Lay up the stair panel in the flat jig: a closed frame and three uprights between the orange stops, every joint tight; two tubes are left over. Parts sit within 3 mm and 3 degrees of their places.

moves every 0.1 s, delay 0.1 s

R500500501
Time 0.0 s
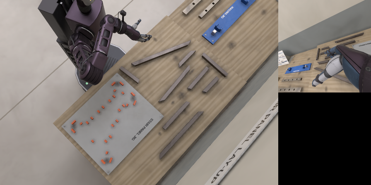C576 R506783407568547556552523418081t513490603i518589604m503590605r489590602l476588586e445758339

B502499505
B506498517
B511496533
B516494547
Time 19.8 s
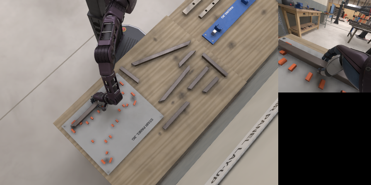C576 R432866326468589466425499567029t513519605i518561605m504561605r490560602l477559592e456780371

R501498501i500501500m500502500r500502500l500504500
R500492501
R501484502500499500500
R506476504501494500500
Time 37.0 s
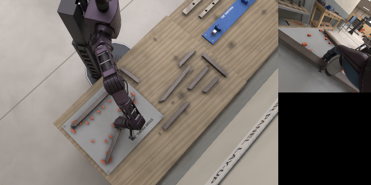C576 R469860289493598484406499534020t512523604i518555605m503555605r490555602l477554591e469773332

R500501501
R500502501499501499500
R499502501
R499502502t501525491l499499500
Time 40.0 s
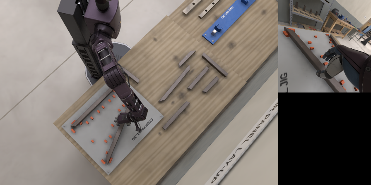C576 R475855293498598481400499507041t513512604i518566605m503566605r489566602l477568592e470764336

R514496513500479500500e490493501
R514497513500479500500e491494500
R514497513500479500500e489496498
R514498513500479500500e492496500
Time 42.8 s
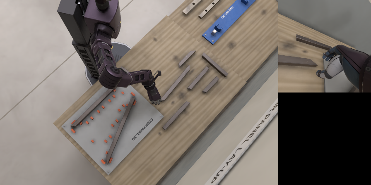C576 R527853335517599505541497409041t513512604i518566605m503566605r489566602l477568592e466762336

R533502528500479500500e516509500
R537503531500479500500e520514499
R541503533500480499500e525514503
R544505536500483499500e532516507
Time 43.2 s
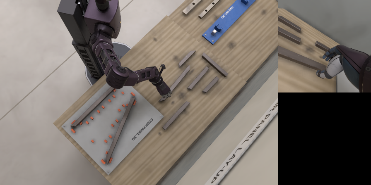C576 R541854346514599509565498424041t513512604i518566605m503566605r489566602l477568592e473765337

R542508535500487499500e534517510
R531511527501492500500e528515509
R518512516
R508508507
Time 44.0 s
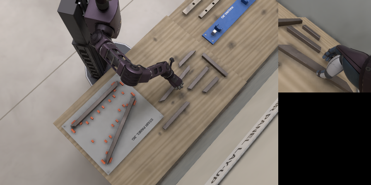C576 R557859359513598512576498435041t513512604i518566605m503566605r489566602l477568592e489772342

R499501501
R499506501
R499511501
R499515500500500499500
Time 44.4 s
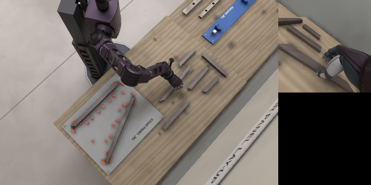C576 R556860359513598512576498435041t513512604i518566605m503566605r489566602l477568592e489773342

R500516500t500505500i500495500m500495500r500495500l500495500
R499514501
R499509502t500505500i500495500m500495500r500495500l500495500
R499505502t500504500i500495500m500495500r500495500l500495500
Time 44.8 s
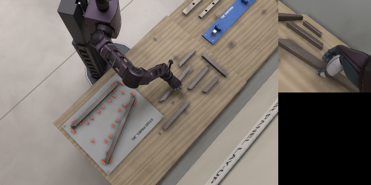C576 R556866358514598512576497435034t513516604i518562605m503562605r489562602l477564592e491778341

R500503501t500504500i500495500m500495500r500495500l500495500
Ri500495500m500495500r500495500l500495500
Rt500504500i500495500m500495500r500495500l500495500
Rt499504500i500495500m500495500r500495500l500495500
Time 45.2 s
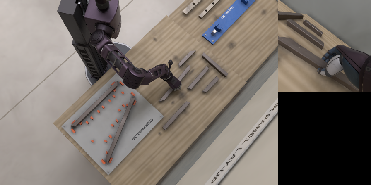C576 R556868358514598512576497435025t513519604i518557605m503557605r489557602l477559592e491779341

Rt499504500i500500499m501500500r500499500l500495500
Rt500504499i500497499m500499499r500499500l500495500
Rt501513497i500493498m500497499r500498499
Rt502520494i499488497m500494498r500496499l500499500
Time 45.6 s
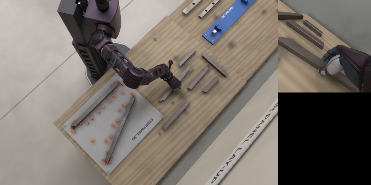C576 R556868358514598512576497436022t513521604i518555605m503556605r489556603l477553592e491779341

Rt502521493i499488497m500493498l500498500
R499498501t502522492i499487496m501493497
R499494501r501496499
R499487501l501497499
R499475501m500493498
R499466502
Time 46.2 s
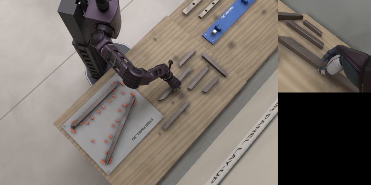C576 R556866358513598512576497436020t514522604i517555605m504555605r490554602l477552592e491778341

R499468502
R500476502l499501500e491489499
R499487501
hold
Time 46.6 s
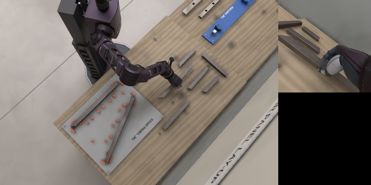C576 R556856359514598512576497435019t514522604i517555605m503554605r490554602l478551591e487771342

R499497501
hold
hold
B499499501
B495496503
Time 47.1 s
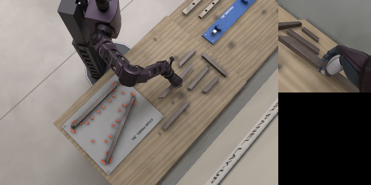C576 R556855358514598512576497435019t514522604i517555605m503554605r490554602l477552591e486771341

B490492506
B484488509
Rt500522493 B479484511
B474480514
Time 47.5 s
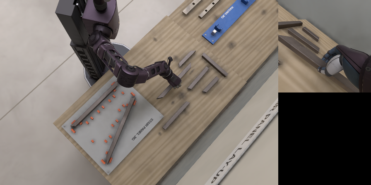C576 R553855358513598512577497437019t514522604i517555605m503554605r490554602l477552591e483771340

B469476517
B464473520
B461470522
B457466525
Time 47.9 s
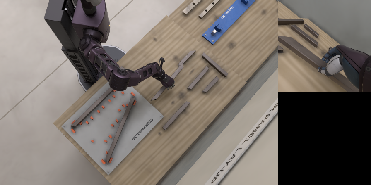C576 R542855357513598513580497441020t514522605i517555605m503554605r490554602l477552591e473771335

B454463527
B450461528
B448459529
B447458530
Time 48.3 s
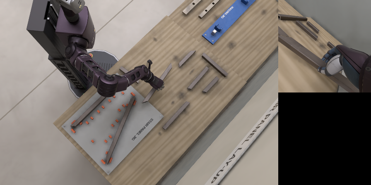C576 R526855355512598514585497447020t514522605i517555605m503554605r490554602l477552591e459771327

B446457531
B444455532
B443455533
B443455532
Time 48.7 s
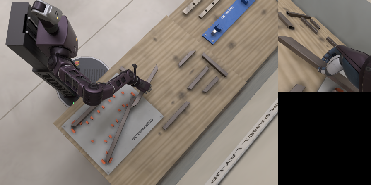C576 R506855351510598515590497456020t514522605i517555605m503554605r490554602l477552591e442771317

B443455532
Rt499522492i500487496 B445456532
B447458531
B448459530
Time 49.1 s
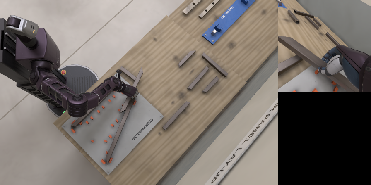C576 R488855345509598516593497464020t514522605i517555605m503554605r490554602l477552591e426771304

B451461527
B454463526
B457467524
B461470522
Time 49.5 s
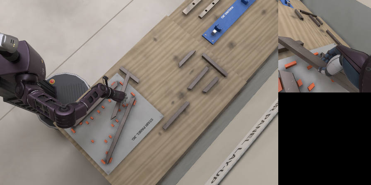C576 R470855336508598516596497473020t513522604i517554606m503554605r490554602l477552591e413771292

B465473520
B470476517
B475481514
B480485512
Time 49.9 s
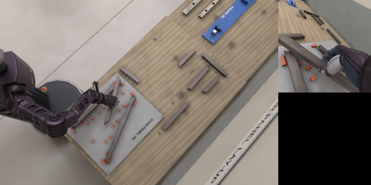C576 R458855330507598517598497479020t513522604i517554606m503554605r490554602l477552591e405771282

B485488509
B490492506
B495497502
hold
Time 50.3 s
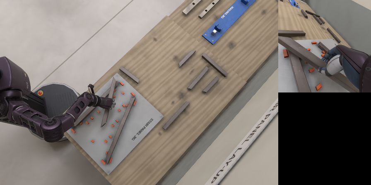C576 R453855327506598517598497482020t513522604i517554606m503554605r490554602l477552591e401771278

hold
hold
Rt501522492i500488496r500497499
hold
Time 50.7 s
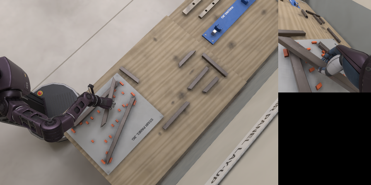C576 R454855328506598517598497482020t513522604i517554606m503554605r490554602l477552591e401771278

hold
hold
R497494498500499500500
R495491494500497500500
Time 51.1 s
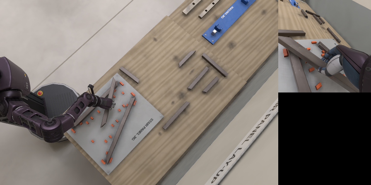C576 R453855327506598517598497482020t513522604i518554606m503554605r489554602l477552591e401771278

R492490485500493500500
R488491477500489499500
R483493468500485499500
R481494463500482500500
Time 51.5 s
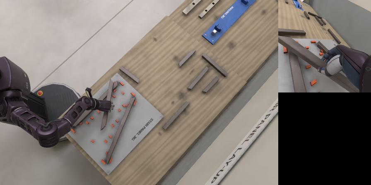C576 R451852322505598518599497490020t513522604i518554606m503554605r489554602l477552591e396770270

R480495460500480500500
R479496461500480500500
R479498462499481500500
R480498462499481500500
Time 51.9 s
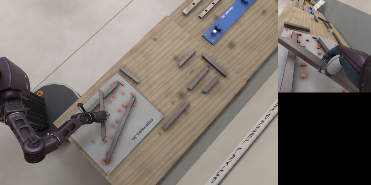C576 R443851306501598519599496516020t513522604i518554606m503554605r489554602l477552591e382769255

R481497460500481499500
R481497459500481499500
R480498458499481500500e495482510
R480499458499480500500e498490506
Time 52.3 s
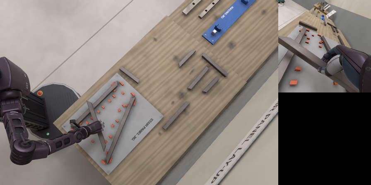C576 R436851291497598519591495541020t513522604i518554606m503554605r489554602l477552591e375761255

R480500459499480501500
R481501461499481501500
R482504464499483501500e505506499
R485506471499486500500e507509499
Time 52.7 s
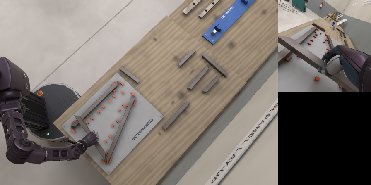C576 R429852277493598517579494561020t513522604i518554606m503554605r489554602l477552591e374759256

R490507481499491500500e509509500
R495507491499495500500t502522492e508509499
R498504497e506506500
R499501500e504503500
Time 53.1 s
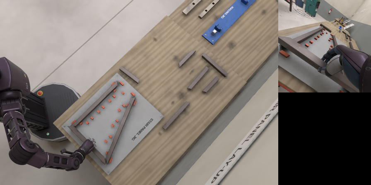C576 R424856266491598516567495574020t513522604i518554606m503554605r489554602l477552591e376762255

hold
hold
hold
R499499501
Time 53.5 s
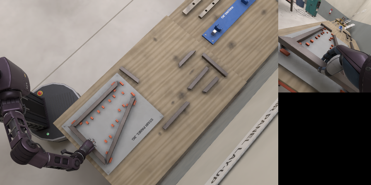C576 R424856266490598515566495575020t514522604i518554606m503554605r489554602l477552591e377762255

R499501501499501500500
R499502501
R500503500
R500503501
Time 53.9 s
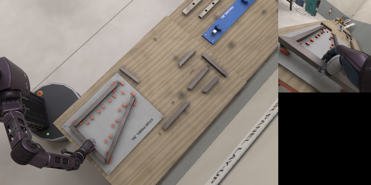C576 R424858266490598515567496574020t514522604i518555606m503554605r489554602l477552591e377763255

R499503501
R500502502
R501502503
R502502504
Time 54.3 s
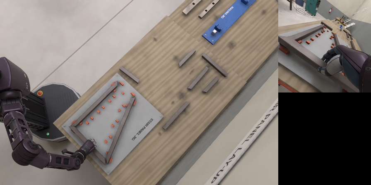C576 R424860266490598515567496574020t514522604i518555606m503554605r489554602l477552591e378764254

R501503503
R501503502
R500502502e505504502
R499502502e506503503
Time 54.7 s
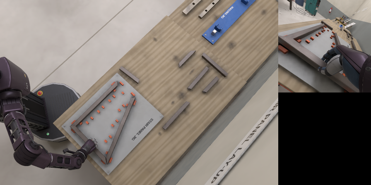C576 R425862267490598514567496574020t514522604i518555606m503554605r489554602l477552591e379766254

R499502501e507503504
R499502501e505503502
R499502501
R499502501
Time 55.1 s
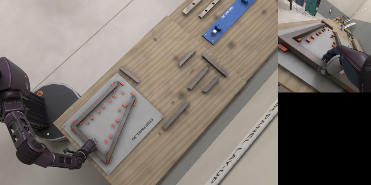C576 R425864267490598514567496574020t514522604i518555606m503554605r489554602l477552591e381767255

R499502501
hold
R499499501
hold
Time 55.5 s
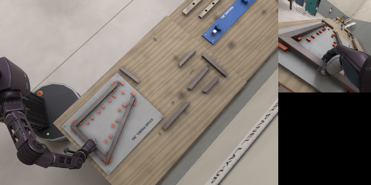C576 R425865267490598514567496574020t514522604i518554606m503554605r489554602l477552591e381768255

hold
R499499501t500512497i500494499m500497499r500499500
Rt500499500i500499500m500499500r500499500
Rt500498500i500502500m500502500r500502500l500502500
Rt500496500i500504500m500504500r500504500l500505500
Rt500492499i500510499m500510499r500511500l499514500
Rt500492500l500511500
Rt499496500m500506500l500509500
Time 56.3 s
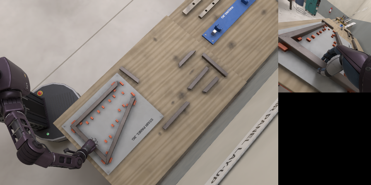C576 R425865267490598514567496574029t513518604i518559606m503559605r489559603l476558592e381768255

Ri500502500
hold
R501499500t500501500
hold
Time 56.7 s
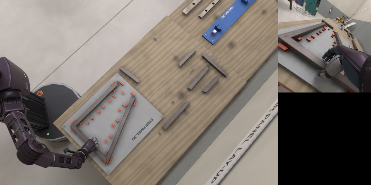C576 R425865267490598514567496574039t513513604i518565605m503565605r489566603l476566592e381768255

hold
R499500501
hold
Rr500499500
R500495501t500499500i500501500m500501500r500501500l500502500
R500487501
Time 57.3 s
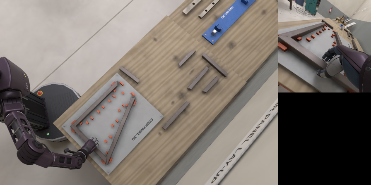C576 R425865267490598514567496574038t513514604i518565605m503565605r489565603l476566592e381768255

R502478501500503500500
R507473501500509500500t500499500
R513475502500515500500
R517483501500518501500
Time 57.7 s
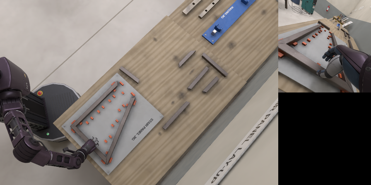C576 R427857267492598515573496569040t513513604i518566605m503566605r489566602l477568592e379763257

R518491501500520501500
R518495501500520500500
R518496501500521500500
R518497501499521500500
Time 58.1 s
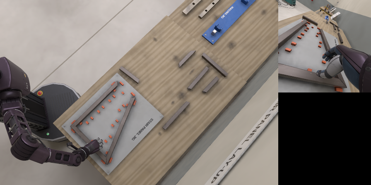C576 R434853267495598517588496547041t513513604i518566605m503566605r489566602l477568592e379759259

R518498502499521500500
R518499502500521500500
R518499501500520500500
R518499501500520499500
